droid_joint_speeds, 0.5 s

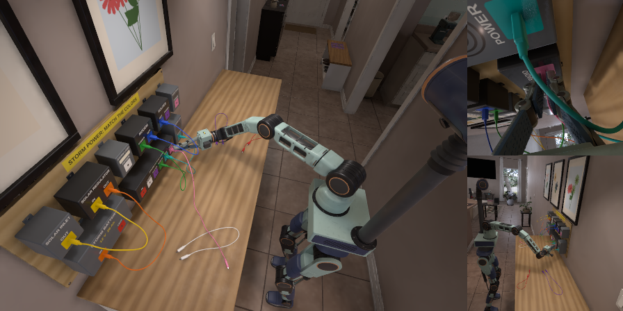R joints 31 82 0 52 100 81 135, 769 -136 160, 71 71 0, 0 0 -100, 8. Torso joints 444. Base. Camera 335 625 992, 13 -69 -71, -97 -25 7

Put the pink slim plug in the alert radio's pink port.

[0.02, -0.06, 0.00, 0.13, -0.01, 0.03, -0.06, 0.78, 0.000, 0.001, 0.000, 0.001]
